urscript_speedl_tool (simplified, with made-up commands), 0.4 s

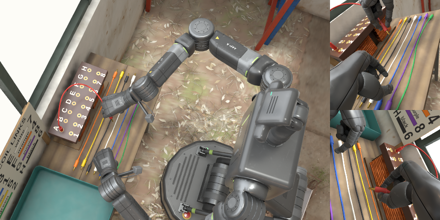R -69 1390 481, -22 97 11, -89 -15 -44, 2, tips 15 35 125, 16 58 126, 7 45 63, -10 42 56, -22 41 51. L -52 1446 321, 12 97 22, 45 14 -88, 9, tips 15 -31 125, 15 -64 126, 6 -44 74, -10 -40 66, -21 -39 59. Base. Camera 1509, 10 94 34, 99 -10 0

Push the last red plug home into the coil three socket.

right: speedl(in_tool([-0.017, 0.067, -0.057, -0.23, -0.50, -0.44]), a=5)
right: rq_move(255)
right: set_thumb([0.000, 0.000, 0.000])
right: set_index([0.000, 0.000, 0.000])
right: set_middle([0.000, 0.000, 0.000])
right: set_ring([0.000, 0.000, 0.000])
right: set_little([0.000, 0.000, 0.000])
left: speedl(in_tool([0.000, 0.000, 0.000, 0.00, 0.00, 0.00]), a=5)
left: rq_move(232)
left: set_thumb([0.000, 0.000, 0.000])
left: set_index([0.000, 0.000, 0.000])
left: set_middle([0.000, 0.000, 0.000])
left: set_ring([0.000, 0.000, 0.000])
left: set_little([0.000, 0.000, 0.000])
set_base([0.000, 0.000, 0.000])
